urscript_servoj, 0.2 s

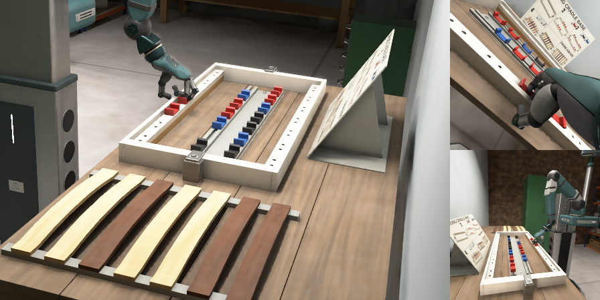R joints 87 49 141 -48 0, 97 -370 31, 0 -2 -100, 6 -100 2, 20, tips 17 22 107, 17 70 105, 6 43 74. Torso joints 717. Base. Camera -1534 -949 649, 89 23 -40, 28 -96 7
servoj([1.5108, 0.8608, 2.4588, -0.8382, 0.0032])
rq_move(202)
set_thumb([0.017, 0.022, 0.107])
set_index([0.017, 0.070, 0.105])
set_middle([0.006, 0.043, 0.074])
set_torso([0.717])
set_base([0.000, 0.000, 0.0000])

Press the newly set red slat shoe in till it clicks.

servoj([1.5058, 0.9030, 2.4361, -0.8431, 0.0027])
rq_move(199)
set_index([0.016, 0.073, 0.109])
set_torso([0.716])
set_base([0.000, 0.000, 0.0001])
